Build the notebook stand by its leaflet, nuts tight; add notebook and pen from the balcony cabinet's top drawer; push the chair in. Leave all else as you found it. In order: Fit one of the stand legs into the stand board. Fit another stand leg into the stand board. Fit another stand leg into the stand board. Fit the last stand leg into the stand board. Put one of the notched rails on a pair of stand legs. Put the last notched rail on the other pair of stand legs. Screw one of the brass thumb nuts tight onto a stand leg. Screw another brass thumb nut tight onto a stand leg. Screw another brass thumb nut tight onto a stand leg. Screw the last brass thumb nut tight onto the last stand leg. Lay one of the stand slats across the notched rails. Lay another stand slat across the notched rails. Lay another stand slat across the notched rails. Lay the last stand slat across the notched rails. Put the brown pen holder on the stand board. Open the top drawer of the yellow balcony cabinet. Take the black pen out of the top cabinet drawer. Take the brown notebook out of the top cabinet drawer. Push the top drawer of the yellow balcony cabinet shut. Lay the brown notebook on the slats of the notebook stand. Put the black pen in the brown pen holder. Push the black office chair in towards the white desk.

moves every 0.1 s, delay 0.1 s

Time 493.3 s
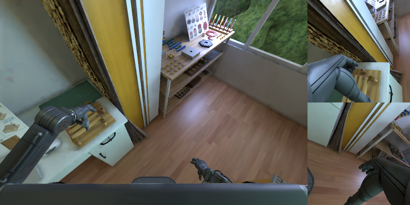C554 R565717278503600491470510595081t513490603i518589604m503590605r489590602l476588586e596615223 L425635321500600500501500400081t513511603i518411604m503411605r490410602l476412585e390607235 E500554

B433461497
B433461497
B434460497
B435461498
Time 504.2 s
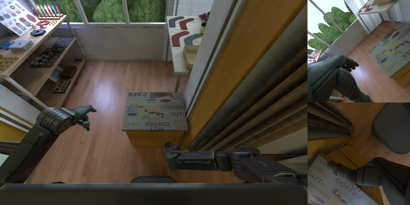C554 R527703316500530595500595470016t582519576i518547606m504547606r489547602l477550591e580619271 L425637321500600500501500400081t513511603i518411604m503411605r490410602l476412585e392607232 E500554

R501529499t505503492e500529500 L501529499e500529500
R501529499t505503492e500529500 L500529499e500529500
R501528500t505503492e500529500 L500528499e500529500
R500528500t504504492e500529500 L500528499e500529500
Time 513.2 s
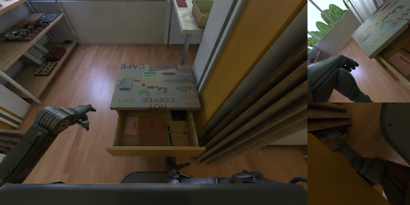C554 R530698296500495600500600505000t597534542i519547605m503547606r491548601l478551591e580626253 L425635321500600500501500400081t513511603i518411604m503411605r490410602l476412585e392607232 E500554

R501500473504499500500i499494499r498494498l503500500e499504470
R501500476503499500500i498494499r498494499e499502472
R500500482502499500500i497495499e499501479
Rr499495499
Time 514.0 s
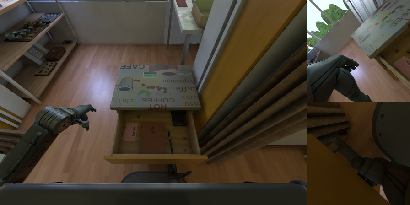C554 R530699287499490599500599510000t597534542i516547605m503547606r488547603l478550592e579628241 L425635321500600500501500400081t513511603i518411604m503411605r490410602l476412585e392607232 E500554

R500501498i503502499r503498497
R500506497498500500500i502498500e498501495
R500512494496500500500i500497500r500497498e497502490
R500512485495500500500r498496499e496502486
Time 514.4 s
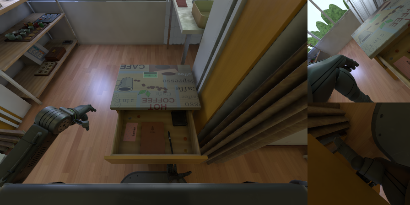C554 R530699287499491600500600509001t597534542i519549605m503547606r492547601l478551592e579628241 L425635321500600500501500400081t513511603i518411604m503411605r490410602l476412585e392607232 E500554

R500509476i499498500r498498501
R501505468r499501502
R501503464r500502502e498499478
R500502465r500502501e497498474
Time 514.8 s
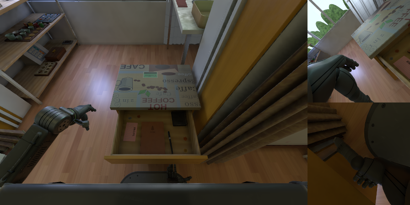C554 R530702280499494600500600506000t597534542i518547606m503547606r490545602l478551592e578628236 L425635321500600500501500400081t513511603i518411604m503411605r490410602l476412585e392607232 E500554

R500501468e497498472
R500501477e497498479
hold
hold
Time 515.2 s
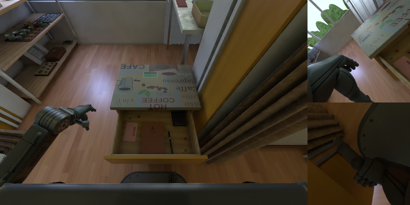C554 R530703271499495600500600505000t597534542i518547606m503547606r490547602l478551592e577628229 L425635321500600500501500400081t513511603i518411604m503411605r490410602l476412585e392607232 E500554

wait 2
R500499500 L501499500
R500494500e501494500 L501494500e500495500
R501486500e501486500 L501486500e500487500
R501478500e501478500 L500477500e500478500
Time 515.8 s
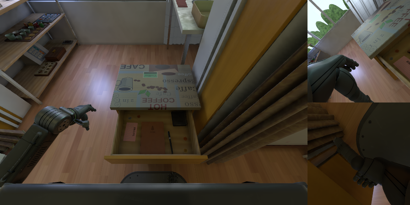C554 R530703270499495600500600505000t597534542i518547606m503547606r490547602l478551592e577627227 L425635321500600500501500400081t513511603i518411604m503411605r490410602l476412585e392607233 E500554

R501473499e501473500 L500473499e500473500
R500475499e499473500 L500474499e500473499
R500481500e499480500 L501481499e500480499
R500490500
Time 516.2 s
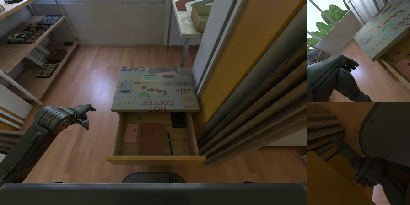C554 R530702270499495600500600505000t597534542i518547606m503547606r490547602l478551592e577627227 L425635321500600500501500400081t513511603i518411604m503411605r490410602l476412585e391607233 E500554

hold
hold
hold
Ri500501500 L500499500
Rt498491513i500508502m500503501r500499499
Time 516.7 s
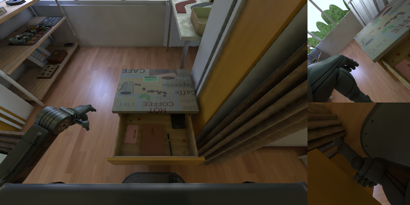C554 R530703270499495600500600505000t597534542i518547606m503547606r490547602l478551592e577627227 L425635321500600500501500400081t513511603i518411604m503411605r490410602l476412585e392607232 E500554

Rt487476534i501522503m500515503r501491492l503496498
Rt466466548i501531501m501529502r502484475l504485488
Rt441467547i502531498m502536499r502487461l505480474
Rt432477530i501523496r501496464l504487465
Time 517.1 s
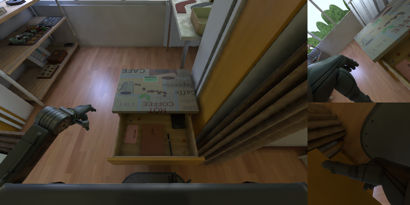C554 R530703270499495600500600505051t578506582i519572608m504567609r491533586l478541585e577627227 L425635321500600500501500400081t513511603i518411604m503411605r490410602l476412585e392607232 E500554

Rm501517497r500503479
Rr500502492l502503485
Rt491498500m500503499r500501497l501501494
R499499500498502502500t493503501i500496501m500497500l501501496
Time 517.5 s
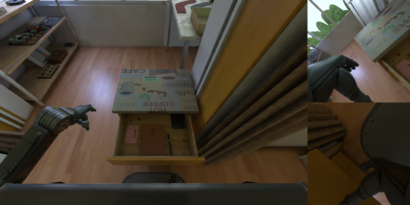C554 R530703270499495600500600505081t519490604i520588605m505589606r492533557l482532553e577627227 L425635321500600500501500400081t513511603i518411604m503411605r490410602l476412585e392607232 E500554

R494496499491508509500t494509501i500491501m500491500
R490492499484516517500t496513501i500489500m500488500
R486489499479522523500m500489500
R485487500477525526500t500507500m500488500
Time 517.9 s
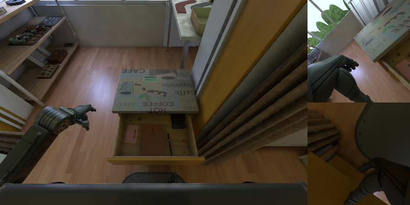C554 R528702270509505599490599496067t513498604i519576607m505580605r492534555l482533550e578627227 L425635321500600500501500400081t513511603i518411604m503411605r490410602l476412585e391607232 E500554

R484487500476525527500t500503499i501495499m500488500
R484487501475525527500t500503498i500489500m500488500
R484487501475525527500t500509499i500488500m500488500
R485487502475525527500t500511500i500488500m500489500
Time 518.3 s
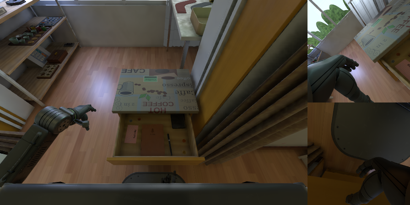C554 R524699269530536588459588477049t513505605i520568605m505565606r492534555l482533550e581625225 L425635321500600500501500400081t513511603i518411604m503411605r490410602l476412585e392607232 E500554

R486486502475526528500t500512500i500489500m500494500
R487483502475526528500t500511500i500495500m500496500
R489479502475526527500t500501500i500499500
R491473503475525527500t500508498i499495499m500493498r500500499l500500499
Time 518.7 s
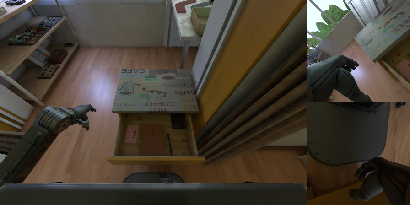C554 R520696269536568564429564472026t513518604i520557605m505557606r492534555l482533550e584624225 L425635321500600500501500400081t513511603i518411604m503411605r490410602l476412585e392607232 E500554

R494463504475525527500t500501500i500498500m500499500r500500501l500499500
R497454504475525527500t500504500r500500501
R500445504475526527500t500503500i500498500m500500499r500500501
R502441505475525527500t501514496i499493498m500494497r500500498l500501498
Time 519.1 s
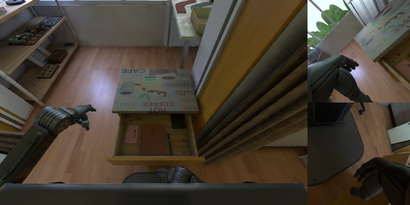C554 R518685269526590534408534481021t513521604i520555605m505555605r492534556l482532550e589622227 L425635321500600500501500400081t513511603i518411604m503411605r490410602l476412585e392607232 E500554

R505441514476524526500t500502500i500499500m500500499r500500499l500501500
R507446525478519523500t500498501i501503500m500503501
R510462543484511516500i501505501r500500501
R512479558491503509500
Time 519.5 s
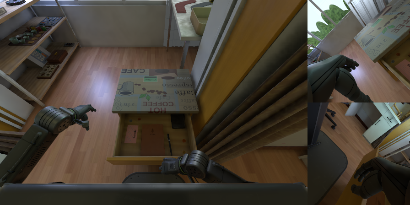C554 R518668273505600505400505500017t513525604i520554605m505554604r492534555l482533550e599616230 L425635321500600500501500400081t513511603i518411604m503411605r490410602l476412585e391607232 E500554

R513492568496497504500
R513498573499494501500
R513500574500493500500
R513503572500492500500
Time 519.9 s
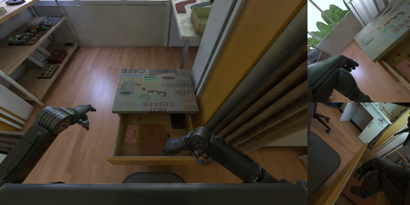C554 R522665293500600499400500498020t513523604i520556605m505555605r492534556l482533550e600616245 L425635321500600500501500400081t513511603i518411604m503411605r490410602l476412585e391607232 E500554

R512515566501493500500
R510530555501494501500
R506548536
R504558519501498500500
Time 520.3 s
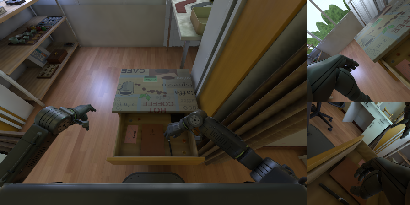C554 R525670313499600499401499490020t513523604i520556605m505555605r492534556l482533550e594617260 L425635321500600500501500400081t513511603i518411604m503411605r490410602l476412585e391607232 E500554

R502557506
R501548500
R500531498
R500516498
